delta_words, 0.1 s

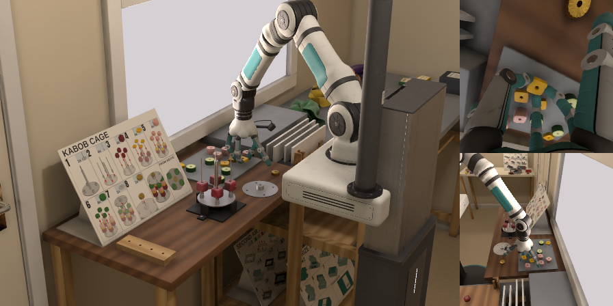R 48 1018 2259, 0 100 0, -86 0 -51, 29, tips 0 -22 147, 109 -35 133, 13 18 147, -14 19 147, -108 -35 133. Base. Camera 1918, 0 41 91, 100 0 0

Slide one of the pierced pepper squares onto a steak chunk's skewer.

R left 2 up 41 near 10 tipaway 0 close 15t500504499i499500501m498497499r501499499l503501503
